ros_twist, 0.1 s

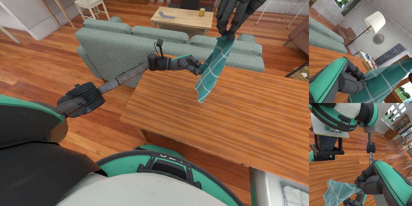R 470 -97 1115, 0 1 -100, -62 78 1, 0, tips 13 45 124, 23 47 125, 5 48 126, -12 47 122, -27 49 109. L 510 -74 944, -54 -84 1, -84 54 0, 2, tips 15 -38 125, 21 -53 126, 4 -57 126, -13 -59 121, -28 -57 110. Base. Head 15 54. Camera 122 19 1277, 46 15 -87, 26 -97 -3

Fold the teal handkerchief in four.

right_twist: {linear: {x: 0.000, y: 0.000, z: 0.000}, angular: {x: 0.00, y: 0.00, z: 0.00}}
right_gripper: {position: 0.000}
right_thumb: {thumb_x: 0.000, thumb_y: 0.000, thumb_z: 0.000}
right_index: {index_x: 0.000, index_y: 0.000, index_z: 0.000}
right_middle: {middle_x: 0.000, middle_y: 0.000, middle_z: 0.000}
right_ring: {ring_x: 0.000, ring_y: 0.000, ring_z: 0.000}
right_little: {little_x: 0.000, little_y: 0.000, little_z: 0.000}
left_twist: {linear: {x: 0.000, y: 0.000, z: 0.000}, angular: {x: 0.00, y: 0.00, z: 0.00}}
left_gripper: {position: 0.000}
left_thumb: {thumb_x: 0.000, thumb_y: -0.024, thumb_z: 0.000}
left_index: {index_x: 0.000, index_y: 0.000, index_z: 0.000}
left_middle: {middle_x: 0.000, middle_y: 0.016, middle_z: 0.001}
left_ring: {ring_x: 0.000, ring_y: 0.013, ring_z: 0.000}
left_little: {little_x: -0.001, little_y: 0.010, little_z: 0.001}
cmd_vel: {linear: {x: 0.000, y: 0.000}, angular: {z: 0.00}}
head: {pan: 0.00, tilt: 0.00}
